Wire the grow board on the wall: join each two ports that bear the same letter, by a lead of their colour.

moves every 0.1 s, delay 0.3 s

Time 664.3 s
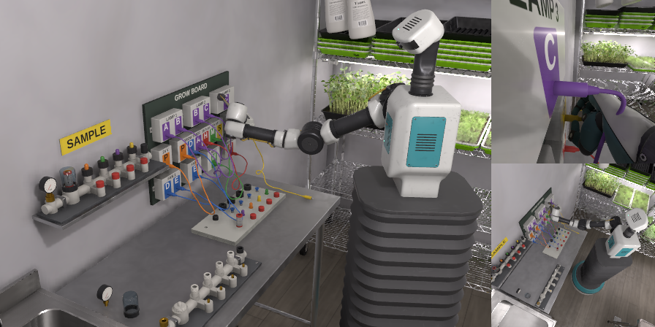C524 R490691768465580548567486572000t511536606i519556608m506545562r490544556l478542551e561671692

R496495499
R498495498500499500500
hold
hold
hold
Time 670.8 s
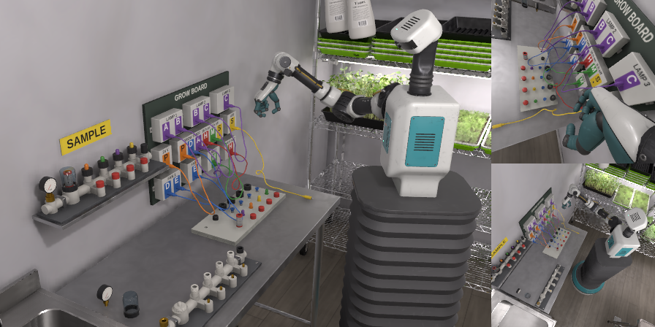C524 R525670749523597497409520463014t517526606i518568608m506543574r490540566l478539560e600655737

R518533477489478504500
R523543477491483500500
R525549477493488496500
R526551475493491493500
R526549472492492491500
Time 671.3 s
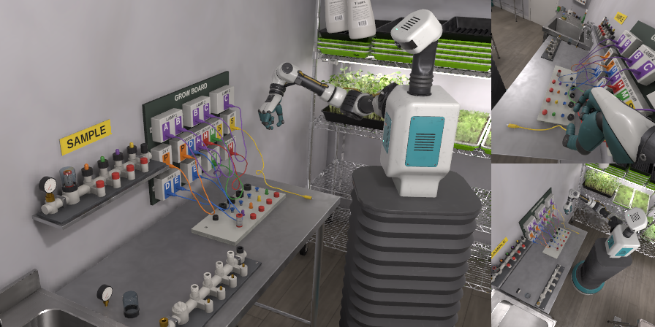C524 R531682738519597486433502426014t517526606i518568608m506543574r490540566l478539560e608654740

R526546468492493489500
R525544466492494488500
R524545465493495489500
R522544467495495492500
R518541473498495497500
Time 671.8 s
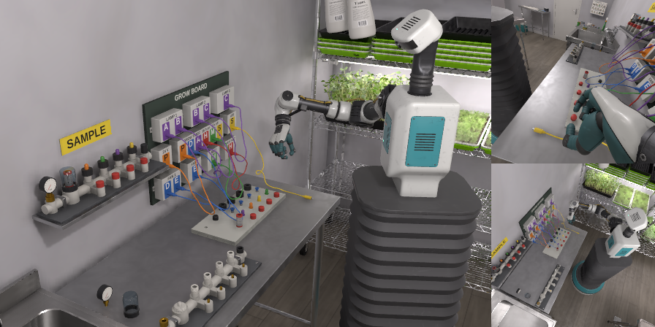C524 R546708724536590477445500416014t517526606i518568608m506543574r490540566l478539560e615663737

R513536481501497502500
R508526489502498504500
R505516494502499503500
R502506497
hold
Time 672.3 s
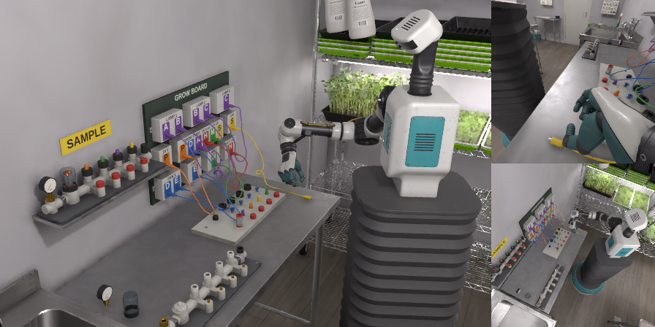C524 R555730711544586475452500412014t517526606i518568608m506543574r490540566l478539560e619678729

hold
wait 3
R499499499
hold
R499499499
hold
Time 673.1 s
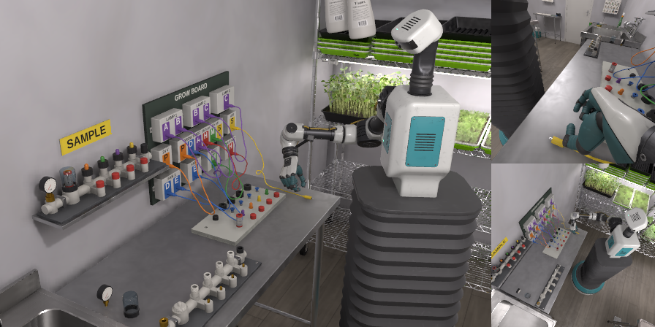C524 R556733710543587477452500412014t517526606i518568608m506543574r490540566l478539560e621680727

hold
R504501502
R508505506
R513510511500501500500
R517516514
R515522511500501500500
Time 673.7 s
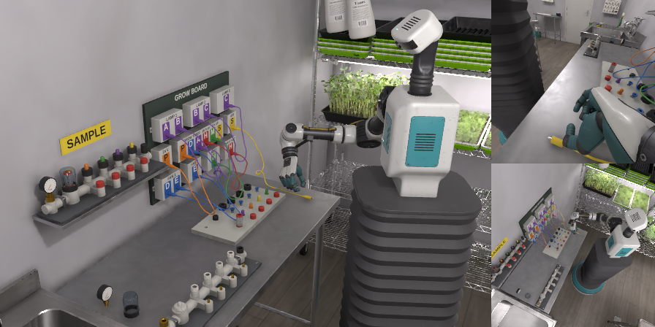C524 R556733710543587477452500412014t517526606i518568608m506543574r490540566l478539560e621680727

R509526506
R503522502
R500514500
R500507499
hold
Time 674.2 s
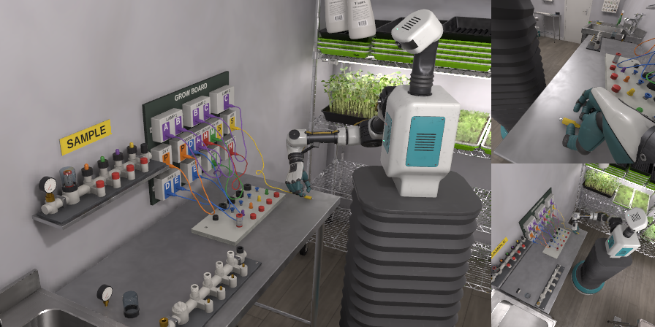C524 R563743716542587476451499413014t517526606i518568608m506543574r490540566l478539560e624680727

Rt499505500i500495500
hold
hold
Ri500496501
Rt499502501i500496501
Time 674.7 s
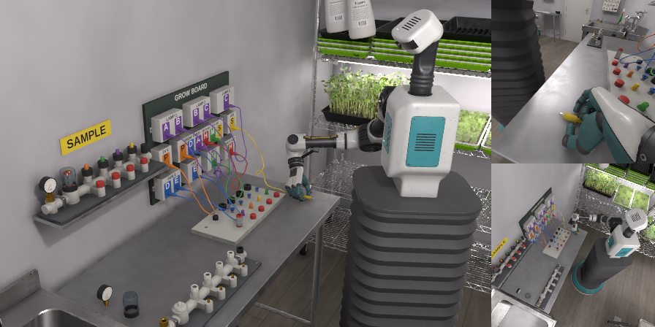C524 R563747716542587476451500413013t518527606i518566607m506543574r490540566l478539560e623683725

Rt499502501i500496501
Rt499503501i500496501
Rt499503500i500496500
Rt499501500i500498500
Rt500503498i501496498m500500499l501500499
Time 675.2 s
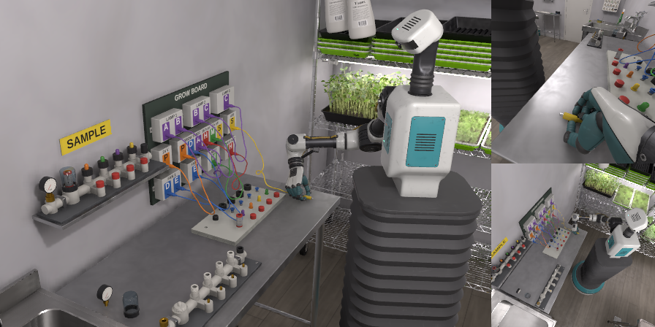C524 R563747716542587476451500413005t518532606i518560607m506543574r490540566l478539560e623683725

Rt500508496i502492496m500500497r500500497l501500497
Rt500512494i502489494
R501498499t500511495m500500497r500500497l501500497
R501494499m500500497r500500497l501500497
R500489499t501509496i502491496m500500497
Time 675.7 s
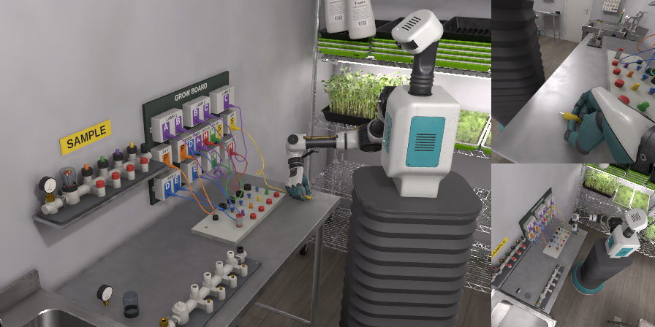C524 R563747716542587476451500413001t519534605i519557607m506543573r490540565l479539559e623683725

R499485499t500505498i501495498m500500497r500500497l500500498
R500481499t500504498m500500497r500501497l500500498
R500476499500501500500m500500497l500500498
R500473499m500500497r500501498l500501498
R501473498m500500497r500501498
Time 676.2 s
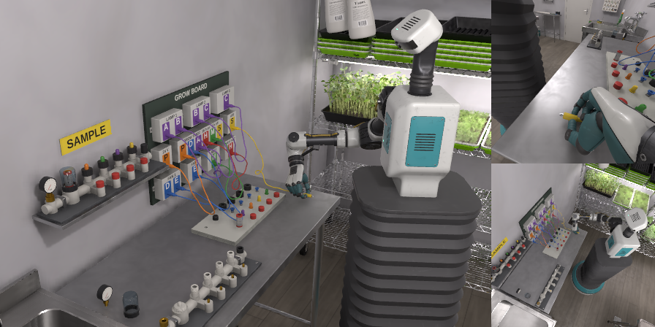C524 R563744716542587476451500413001t518534606i519557607m507543568r490540560l479539554e624681727

R501477498
R500483499i501495498m500501499r500501499l500501499
R499489499
hold
Rm500501499r499501499l500501500
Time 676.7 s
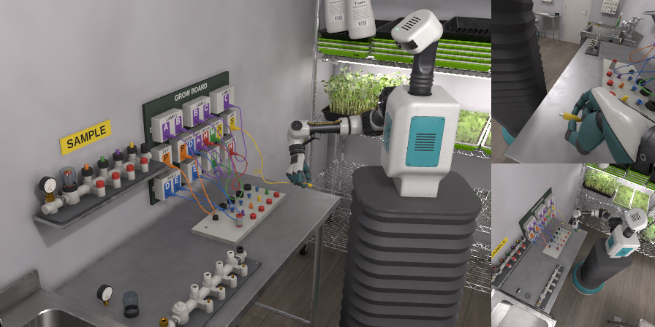C524 R563732716542588476450500413001t518534606i519557607m507543564r490541557l479540552e627670734

hold
hold
R497496501501500501500t501507497i501492496m500500501r500501500
R492492503502501502500t501510495i502489494
R483485507503502504500
R475479510505504506500t501512494i501489493
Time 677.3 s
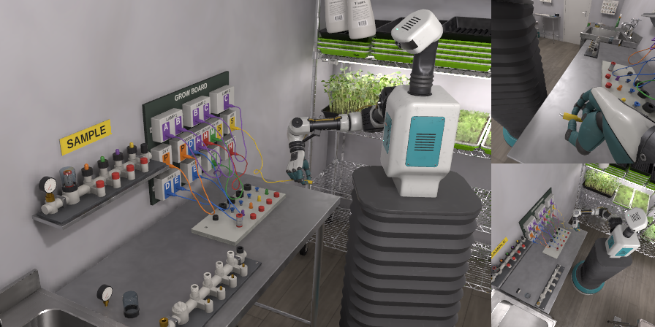C524 R563729716542587476450500413002t518534606i519557608m507545562r490542556l478542551e627668736

R468471515506506508500m500500499
R464466518506507509500
R463462522504510507500
R466462525502513503500t502513493i502488493
R470463527499517497500
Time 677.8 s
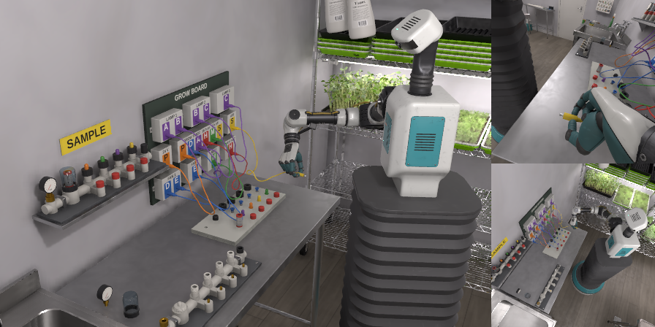C524 R552721721533592479446501416001t517534606i519556607m507545563r490543556l478542551e624664737

R475467526496521491500
R480478521499523487500t503516491i499486491
R486489515505523485500t504518489i498485490
R489497510509524485500t505521487i500482488
R491498509512524487500t505520488i503483488
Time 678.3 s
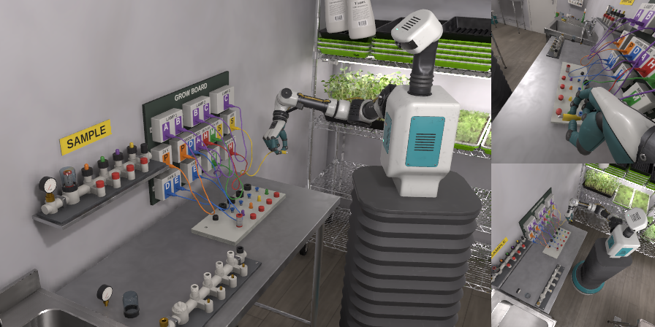C524 R535703734527592473426502433001t516534606i524555607m507545563r490543556l478542551e613662737

R491498509513524490500t504516491i502486491r500500499l500500499
R490497509514525492500t504518490i503484490
R489496508515525495500t503514493i503488493m500500499r500501499
R489494508515526497500t502514492i502487492
R488492508514526500500t502517490i503485490
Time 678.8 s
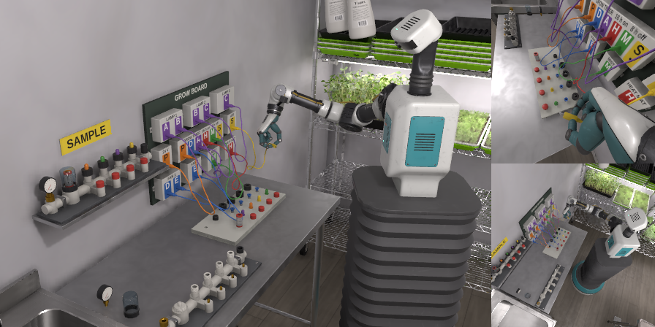C524 R529700741537589472408529473001t518535606i519556607m507545563r490543556l478542551e606666734

R487490507513526503500t503519489i504483489m500500501
R487488505513526506500t503521486i503481486r500500501l501500501
R488487504511526507500t504523485i504479485
R488486503510527509500t504524484i505479484
R487485501508527511500
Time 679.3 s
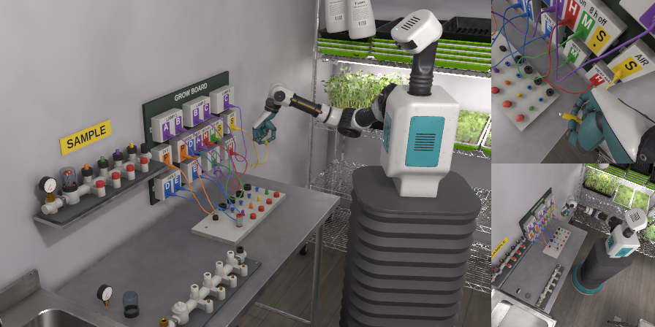C524 R522698746528594479409533525001t518535606i519556608m507545562r490544555l478542550e604670731

R488485500507526512500
R489484499506525513500
R490484497505525514500
R491484496503526515500t503521487i505480486
R492485494502526515500t502519488i504482487r500500499
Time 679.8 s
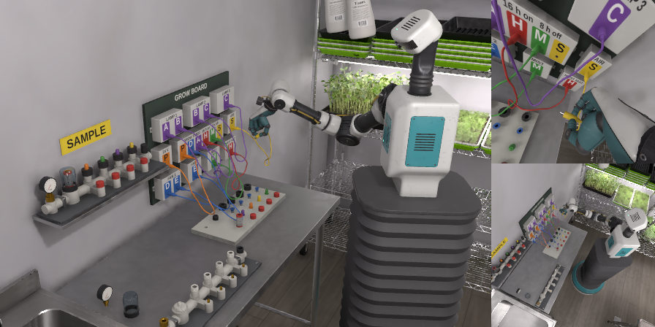C524 R514692749503599487428511569000t518535606i519556608m507545563r490544556l478542551e602677725

R494486493501525515500t503522486i505480485
R495488491500525515500t502519488i504482487
R496489489499526516500t502519489i504482488
R498490487499525516500t502519488
R500489485498525516500t502517490i503484489
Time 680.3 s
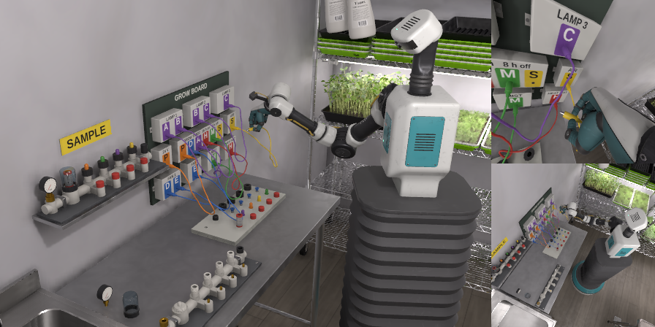C524 R508684747473596497466493594000t518535606i519556608m507545563r490544556l478542551e596685714

R502488484498524516500t502519488i504482487
R504487483498524515500t502517490i503484489
R504488484499521514500t503520488i504482487
R504489486500517512500t503522486i504480485
R504492490500512508500t502518489i503483488m500500499l500500499
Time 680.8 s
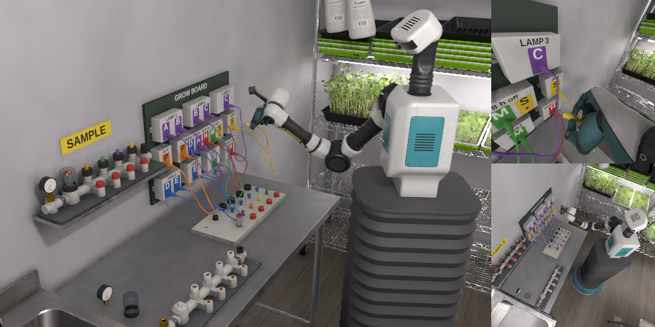C524 R506679741449585512513493599000t518535606i519556608m507545563r490544556l478542551e588692698

R503494494500507505500t502514493i503487492m500501498r499500499
Rt501511494i502489493m500501499
hold
R501498499500500500500
hold
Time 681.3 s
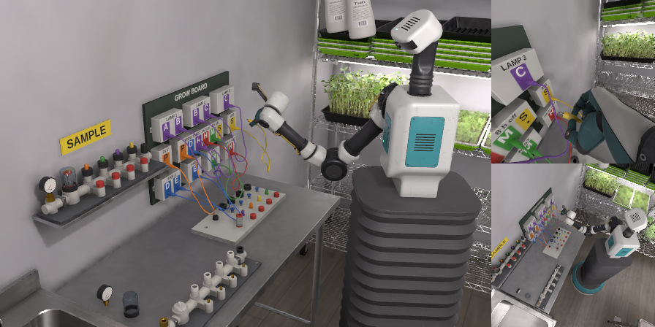C524 R508674736439575527540500591001t518535606i519556608m507545562r490544555l478542550e583694687

hold
R501498498
R502498498
R502498498
R502498498
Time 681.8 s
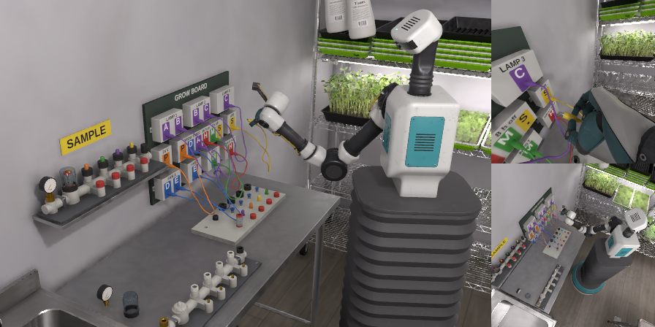C524 R508674736439574528541500591001t518535606i519556608m507546562r489543555l478542550e582694687

hold
hold
hold
R498501496500502500500
R494504493500503500500
R487509489499505500500
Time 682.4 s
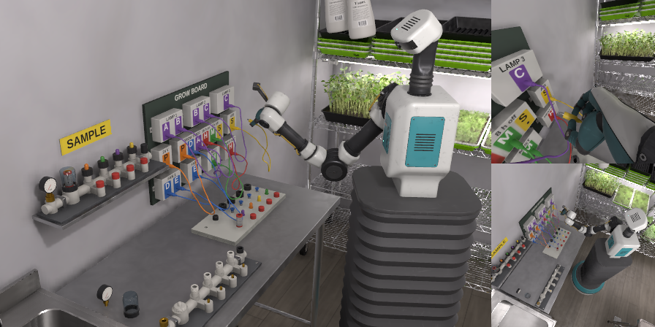C524 R508674736439574528541500591001t518535606i519556608m507546562r489543555l478542550e583695686

R482513488499506499500
R477518493499505496500
R474520501498503495500
R474520509497504495500
R477519513496506495500t501514493i503487492m500499501r500500501l500500501
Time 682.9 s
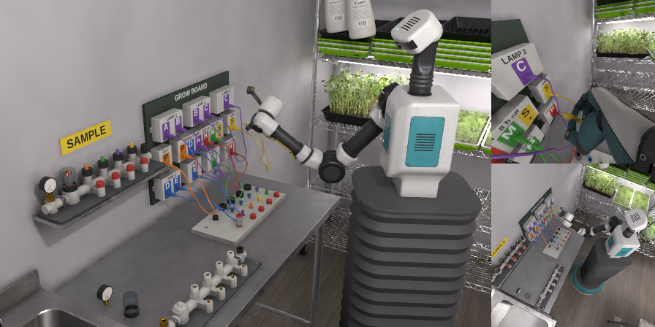C524 R503678732441575531547501588001t518535606i519556608m507546562r489543555l478542550e578694680

R479517515497508495500t501517491i503485490
R481515514498509496500t502519489i504482489
R486509510499506498500t503522487i505480487l501500500
R491504506t503524485i505478484
R496500502t503523485
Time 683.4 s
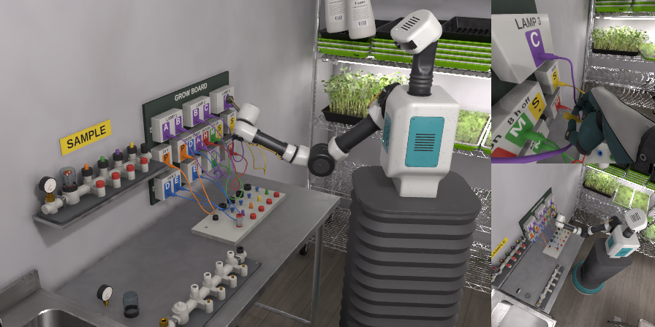C524 R490690737452582532555500583001t518535606i519556608m507545562r489543556l477542551e568685679

Rt502519489i504482488m500501499r500500499l500500499
Rt502515492i503486491m500501498r500501498
Rt501512494i502488493m500500499r500501499
hold
Ri501488493m500500501r500500501l501500501
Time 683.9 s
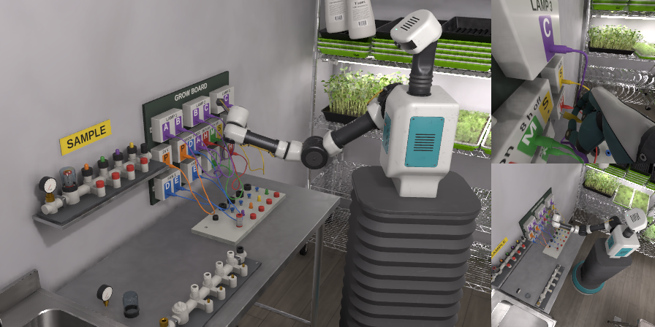C524 R485693741455583534560500580000t518535606i519556608m507545562r490543556l478542551e563680680

R500499499
R499499501499499500500
R497500502499497499500
R495500504499496498500
R493501504499496498500
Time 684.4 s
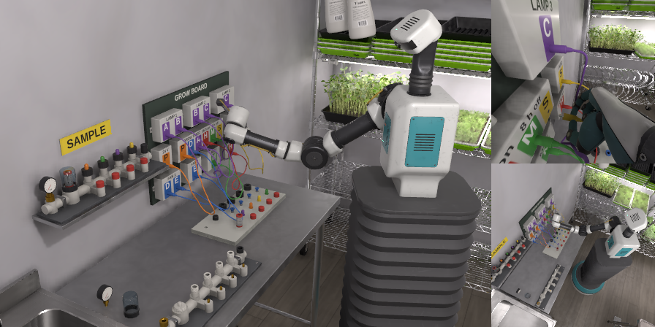C524 R485693741455583534560500580001t516535607i519556608m507546562r490544555l478542551e563680680

R493500505499496499500
R494500504
R494499503
R496497501
R498496499
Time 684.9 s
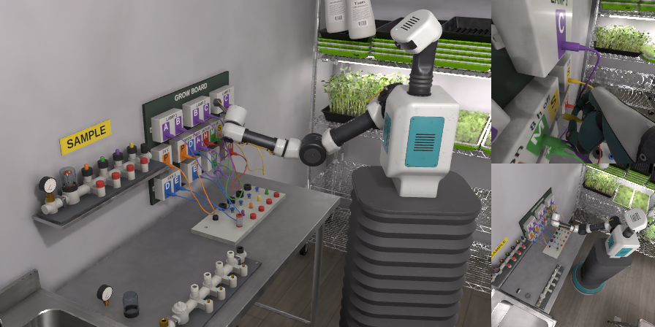C524 R482694743456585529555500584001t516535607i519556608m507546562r490544556l478542551e562678681

R499495498t503514492i503487492m500499501r500499500
R499495498t503517491i503484490
R499495498t504519489i504482488
R499495498t504521487i504480486
R499495498t505523485i505479484
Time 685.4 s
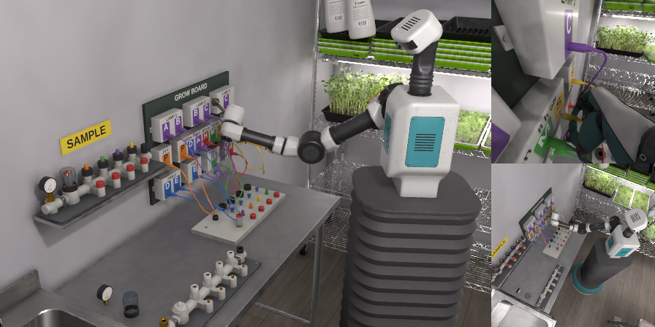C524 R480694744455585529554500584001t516535607i518556608m507545562r490544556l478542551e560675682

R500495498t505525483i505477482
R500494499
R500494499
R500494500
R500494500
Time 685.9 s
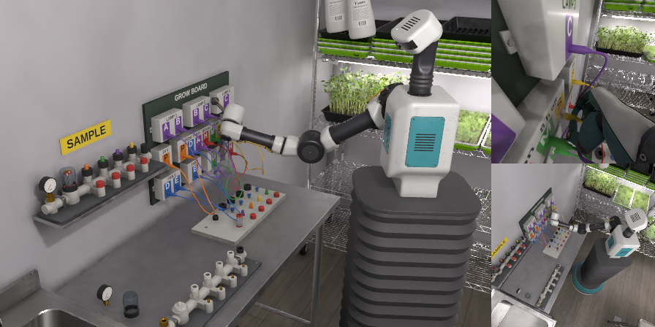C524 R480693743455585529554500584000t516535606i519556608m507545563r490543556l478542551e560675682

R500494500
R500494500
R499495500
R498497500
hold
